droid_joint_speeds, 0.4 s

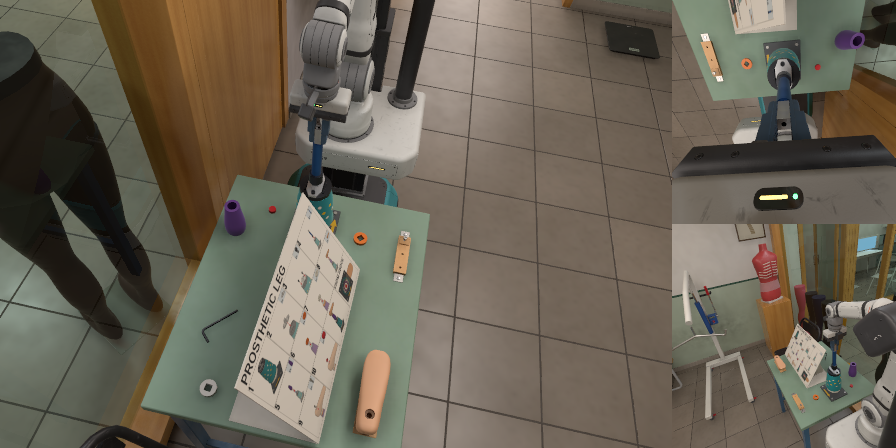R joints 3 -11 119 0 72 -2, 382 -19 345, -1 -1 -100, -1 -100 1, 14. Torso joints 377. Base. Camera 1109 108 1105, -56 -5 -82, -19 98 6

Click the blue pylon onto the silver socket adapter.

[0.00, -0.01, 0.03, 0.00, -0.04, 0.00, 0.89, 0.000, 0.000, 0.000, 0.000]
